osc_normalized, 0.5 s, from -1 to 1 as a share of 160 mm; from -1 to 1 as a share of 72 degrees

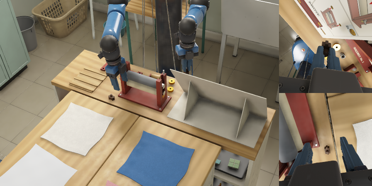R 670 -154 153, 3 13 -99, 92 -40 -3, 58. L 571 145 179, 5 -1 -100, 38 -92 3, 11. Base. Camera 1963 204 1342, -71 -15 -69, -14 99 -7

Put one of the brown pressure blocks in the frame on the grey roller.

[-0.259, -0.365, -0.474, 0.069, -0.045, 0.015, -0.23, 0.293, -0.470, 0.395, 0.020, -0.002, -0.440, 0.87, 0.002, 0.000, 0.000]
